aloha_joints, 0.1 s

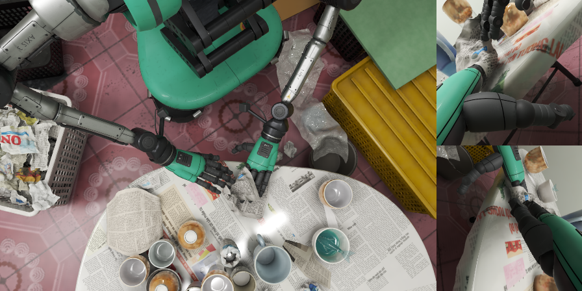R joints -12 72 -18 115 140 13 -118, 417 -307 415, 35 -18 -92, 68 72 12, 29, tips 55 104 75, 27 143 97, 4 153 102, -18 145 98, -40 123 85. L joints 54 7 -80 60 -72 -4 103, 498 -171 347, 25 -36 -90, -44 78 -44, 96, tips 83 -8 103, 26 -142 99, 4 -152 104, -17 -143 100, -38 -119 90. Torso joints 37. Camera 495 -291 1375, -12 9 -99, 58 81 0
[0.934, 0.124, -1.393, 1.048, -1.255, -0.068, 1.799, 1.00, 0.083, -0.008, 0.103, 0.026, -0.142, 0.099, 0.004, -0.152, 0.104, -0.017, -0.143, 0.100, -0.038, -0.119, 0.090, -0.212, 1.255, -0.323, 2.009, 2.452, 0.229, -2.053, 0.31, 0.055, 0.104, 0.075, 0.027, 0.143, 0.097, 0.004, 0.153, 0.102, -0.018, 0.145, 0.098, -0.040, 0.123, 0.085, 0.037]

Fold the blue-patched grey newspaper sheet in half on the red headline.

[1.006, 0.128, -1.535, 1.059, -1.153, -0.204, 1.693, 1.00, 0.083, -0.008, 0.103, 0.026, -0.140, 0.100, 0.004, -0.151, 0.104, -0.017, -0.143, 0.100, -0.037, -0.117, 0.092, -0.208, 1.259, -0.328, 2.010, 2.458, 0.232, -2.055, 0.31, 0.056, 0.104, 0.075, 0.026, 0.143, 0.097, 0.004, 0.154, 0.102, -0.018, 0.144, 0.098, -0.040, 0.123, 0.086, 0.036]
